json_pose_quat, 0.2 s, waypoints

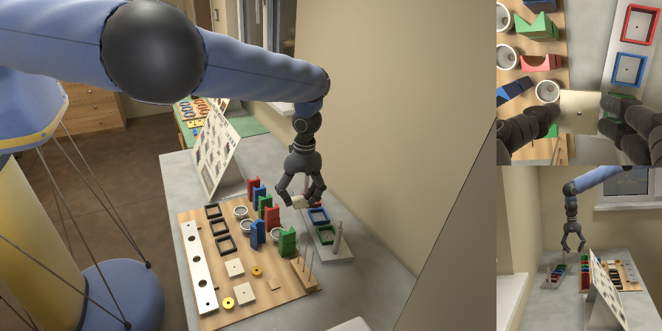R 820 -434 909, -1 0 -100, 99 -13 -1, 44, tips 0 -34 177, 15 33 178, -15 33 178. Base. Camera 462 -1010 1471, 27 79 -54, 94 -34 -4
{"arm": {"position": [0.820, -0.434, 0.909], "rotation": [0.005, -0.752, -0.659, 0.005], "gripper": 0.044, "thumb": [0.000, -0.034, 0.177], "index": [0.015, 0.033, 0.178], "middle": [-0.015, 0.033, 0.178]}, "base": [0.000, 0.000, 0.000]}

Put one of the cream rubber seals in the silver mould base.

{"arm": {"position": [0.865, -0.393, 0.884], "rotation": [0.000, -0.763, -0.646, 0.003], "gripper": 0.029, "thumb": [0.000, -0.029, 0.176], "index": [0.015, 0.030, 0.177], "middle": [-0.015, 0.030, 0.177]}}
